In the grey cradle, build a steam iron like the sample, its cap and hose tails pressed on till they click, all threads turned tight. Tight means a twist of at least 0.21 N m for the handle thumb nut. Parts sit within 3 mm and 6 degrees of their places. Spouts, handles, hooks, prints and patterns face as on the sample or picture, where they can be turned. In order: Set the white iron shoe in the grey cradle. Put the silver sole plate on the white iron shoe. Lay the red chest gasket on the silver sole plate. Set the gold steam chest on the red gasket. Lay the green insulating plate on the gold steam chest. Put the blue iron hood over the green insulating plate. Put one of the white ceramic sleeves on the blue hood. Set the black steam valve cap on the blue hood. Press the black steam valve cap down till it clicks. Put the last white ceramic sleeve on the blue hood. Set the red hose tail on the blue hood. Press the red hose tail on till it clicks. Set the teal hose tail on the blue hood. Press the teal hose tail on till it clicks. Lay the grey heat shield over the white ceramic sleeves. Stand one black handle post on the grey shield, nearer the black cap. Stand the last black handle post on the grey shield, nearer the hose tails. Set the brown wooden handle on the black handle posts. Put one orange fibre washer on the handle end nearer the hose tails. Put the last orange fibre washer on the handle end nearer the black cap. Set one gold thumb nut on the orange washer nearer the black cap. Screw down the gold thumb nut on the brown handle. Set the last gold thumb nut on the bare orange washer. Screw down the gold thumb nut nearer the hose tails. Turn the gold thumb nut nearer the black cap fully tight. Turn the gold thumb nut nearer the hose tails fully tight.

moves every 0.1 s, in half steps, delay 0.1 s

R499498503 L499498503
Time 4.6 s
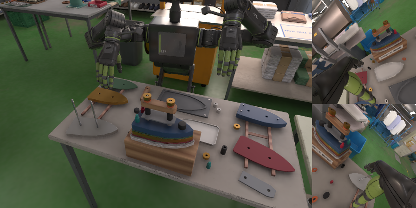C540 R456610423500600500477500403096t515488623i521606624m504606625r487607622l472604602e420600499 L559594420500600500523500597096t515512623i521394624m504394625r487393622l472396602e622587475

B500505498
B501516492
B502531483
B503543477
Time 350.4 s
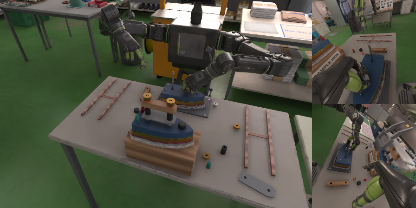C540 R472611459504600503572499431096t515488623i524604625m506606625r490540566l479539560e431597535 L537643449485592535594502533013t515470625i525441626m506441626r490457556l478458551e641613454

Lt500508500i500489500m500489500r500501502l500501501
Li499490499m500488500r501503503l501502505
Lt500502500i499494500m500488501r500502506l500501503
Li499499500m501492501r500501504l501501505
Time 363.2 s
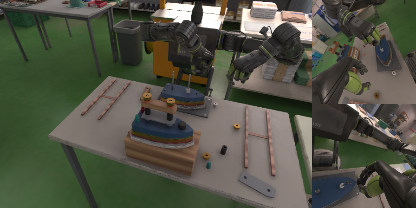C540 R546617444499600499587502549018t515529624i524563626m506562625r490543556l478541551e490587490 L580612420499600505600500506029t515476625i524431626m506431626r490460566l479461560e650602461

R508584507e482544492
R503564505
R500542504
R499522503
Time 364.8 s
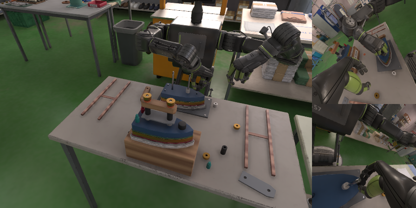C540 R548636445500600499586501552018t514528624i524562625m506562625r490543556l478541551e484598488 L580612420499600505600500506029t515476625i524431626m506431626r490460566l479461560e650602461

R499508503
R499520503
R498522504
R498518504
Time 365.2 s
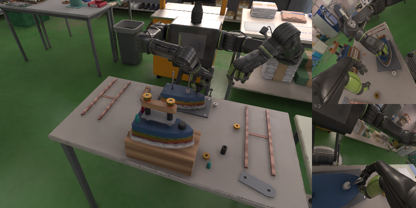C540 R548639445500600499586501552018t514528624i524562625m506562625r490543556l478541551e484599487 L580612420499600505600500506029t515476625i524431626m506431626r490460566l479461560e650602461

R499514503
R499512503
R499506503
R498502501
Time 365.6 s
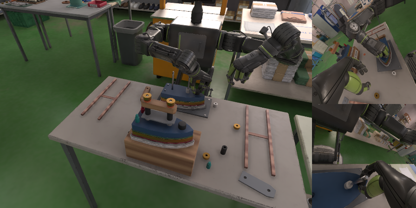C540 R548642445500600499586501552018t514528624i524562625m506562625r490543556l478541551e483602487 L580612420499600505600500506029t515476625i524431626m506431626r490460566l479461560e650602461

Rt503521494i498489497
R499498503
R499498503498500501500
hold
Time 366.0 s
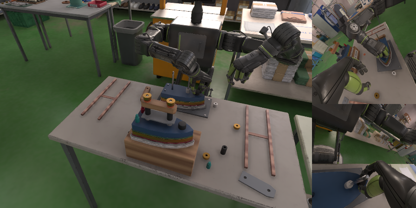C540 R548643445500600499586501552018t515529624i524562625m506562625r490543556l478541551e483602487 L580612420499600505600500506029t515476625i524431626m506431626r490460566l479461560e650602461

hold
Rt501511497i499494498m500496498
Rt499500500i500499500m500499500
Rt500498500i500502500m500502500
R499496503t500496500i500504500m500504500
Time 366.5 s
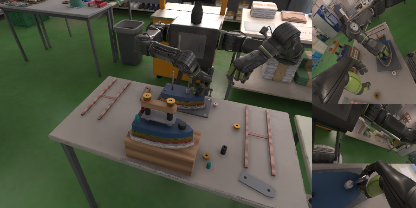C540 R548643445499600498586501552020t515528624i524563626m506563625r490543556l478541551e483602487 L580612420499600505600500506029t515476625i524431626m506431626r490460566l479461560e650602461

R499490503t500493500i500510500m500509500r500499502l500499501
R498482504m500509500r500497503l500498505e506486499
R497480502t500497500i500505500m500505500r500499505l500499504e504486502
R497484502501500497500r500499503l500499503e503492501
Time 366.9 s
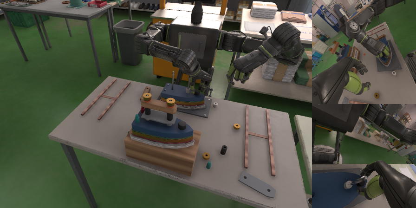C540 R548641445499600498586502552035t514521625i524572626m506571625r490542558l478540552e483600487 L580612420499600505600500506029t515476625i524431626m506431626r490460566l479461560e650602461

R498490501r500501504l501500502
R498494501r500500504
R499496503l501500502
Rl500500502
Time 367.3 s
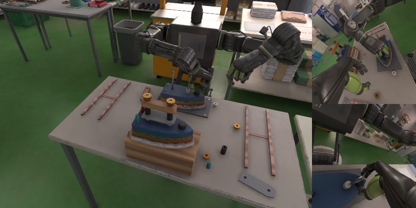C540 R548639445500600499586500552037t514521625i524573626m506572625r490541563l479540556e484599487 L580612420499600505600500506029t515476625i524431626m506431626r490460566l479461560e650602461

Rr500500502
Rl500500502
Rr500499501
Rr500499501
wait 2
Rt501506500i500494500m500495500
R498498501
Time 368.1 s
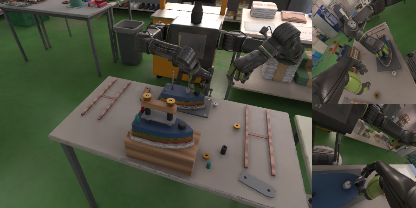C540 R548639445500600499586500552036t514521625i524572626m506572625r490540566l479539559e484599488 L580612420499600505600500506029t515476625i524431626m506431626r490460566l479461560e650602461

Ri500494500m500495500
Rt500505500i500494500m500495500
Rt500504500i500494500m500495500
Rt500505500i500494500m500495500
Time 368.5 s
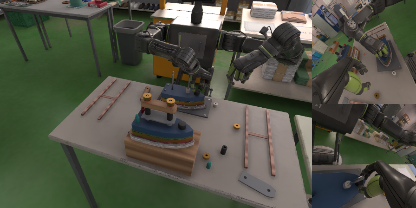C540 R548639444500600499586500552021t515528625i524564626m506565625r490540566l479539559e484599487 L580612420499600505600500506029t515476625i524431626m506431626r490460566l479461560e650602461

Rt500504500i500494500m500495500
Rt500505500i500494500m500495500
Rt500505500m500495500
Rt500505500
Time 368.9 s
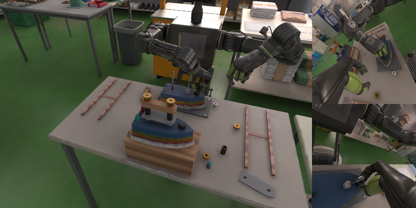C540 R548639444500600499586500552009t515533625i524557626m506559625r490540566l479539559e484599487 L580612420499600505600500506029t515476625i524431626m506431626r490460566l479461560e650602461

R499502503t500504499i499498499m500498499
R499508503t501511496i498495497m500495497r500500497l500500498
R498514504t499501500i500501500m500499500r499500500l500499500
R497520502i500501501m500502501
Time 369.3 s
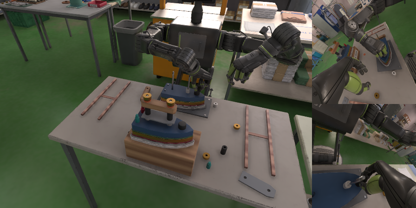C540 R548640445500600499586500552000t516541623i523553624m506554623r490540565l478539558e484600487 L580612420499600505600500506029t515476625i524431626m506431626r490460566l479461560e650602461

R498528501t500503499i500499500m500500501r500501500l501500500
R498536501t501511496i500497499m500496498r500500497l501501498
R498544501
R498548501t501510497r500500497l501500497
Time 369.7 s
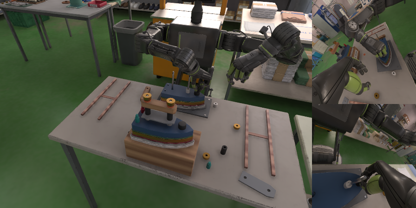C540 R548640445501600498586500551000t516541623i523552624m506552623r490540564l479539558e483600487 L580611420499600505600500506029t515476625i524431626m506431626r490460566l479461560e650602461

R498550501t501508497i499498499r500500497l501500498
Rt500508498m500500501l500500498
R499500498500500500500r500500497l500500498
Ri500498500l500500498
Rr500501497l500501498
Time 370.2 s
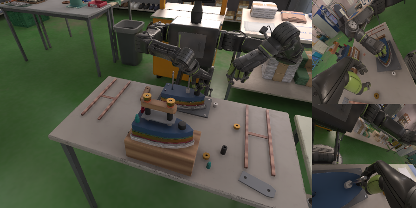C540 R548640445500600498586501551000t515543623i523552624m506552624r490540560l479540555e484601487 L580612420499600505600500506029t515476625i524431626m506431626r490460566l479461560e650602461

Rm500498499l500501498
Rt501506498r500501498
R497500502
R496498505t501504499i500500499m500500499r500501500
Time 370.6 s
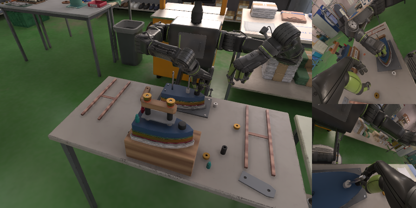C540 R548640444501600498586500551000t515543623i523552624m506552624r490541557l478541552e483601487 L580612420499600505600500506029t515476625i524431626m506431626r490460566l479461560e650602461

R494496506503498501500t500496500i500504500m500505500r500500504l500500502
R494490506t500490501i501509501m500509501r500499504l501499506
R498480504500500500500t500488501i501508501m500509502r500499507l500499504
R499480503
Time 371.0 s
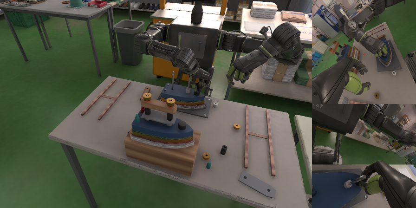C540 R547639445501600499585500552006t515538623i524558625m506558624r490541561l479540556e483601487 L580612420499600505600500506029t515476625i524431626m506431626r490460566l479461560e650602461

Rt500496501r500500504l500500502
hold
R499498503
Rl500500501 Lt500501500i500498500m500498500
R498488504l500500501 L498506508503498501500t500502500
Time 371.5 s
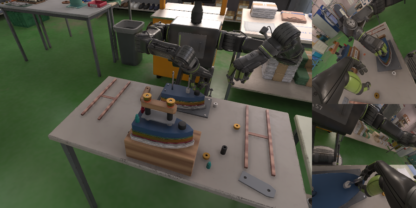C540 R547637445501600499586500552016t515531625i524562625m506562625r490540566l478540558e483600487 L580612420499600505600500506029t515476625i524431626m506431626r490460566l479461560e650602461

R496474505 L495518519507496500500
R496450505e509470504 L491534533514492501500
R498428504e519458505 L486550543519488501500
R497408502e527452507 L483564554523484503500
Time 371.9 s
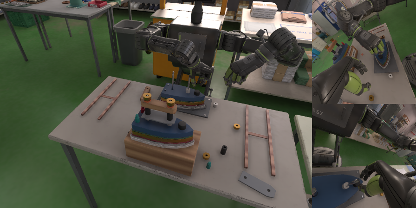C540 R547629445501600499586500552015t515531625i524562625m506562625r490540566l478540559e484597488 L579617425499599513599500510033t515477625i524429626m506429626r490460566l479461560e652604462

R495396503500502500500e533450509 L481572562526482505500
R489390504500506500500e531448514 L482578564527482507500
R481392507500510500500e528448516 L481584559525482506500
R464402510500518500500e505452520 L487582545519486505500
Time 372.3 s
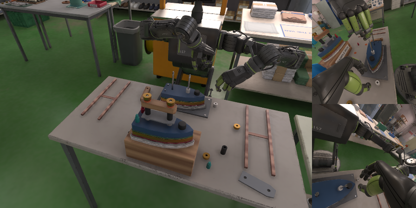C540 R545607445501600499587500549015t515531625i524562625m506562625r490540566l478540559e490585490 L575634438492595531597501523033t515477625i524429626m506429626r490460566l479461560e660611468

R447414512500526500500 L491578528512492505500
R432442514501532502500 L495562515
R427476517503534501500 L496542505
R424502517502536499500e403502536 L498522501500500500500
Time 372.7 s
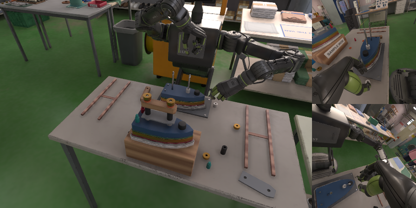C540 R534592448500600499595500531015t515531625i524562625m506562625r490540566l478540559e484577495 L573649443488592538596501528033t515478625i524429626m506429626r490460566l479461560e664616472

R424518517502538499500e401506541
R425522518503538501500e409510546
R427524517503538501500e419514547
R426524516500538500500e425514551
